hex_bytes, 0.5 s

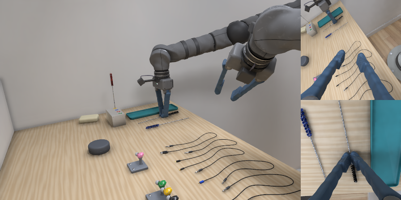R 21 382 1084, -3 100 -1, -43 0 90, 0. L 194 198 706, -19 66 73, 88 45 -18, 30. Camera 394, -3 28 96, 100 10 0

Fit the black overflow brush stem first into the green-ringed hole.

81180469C800800800FFF800800800800800800C14
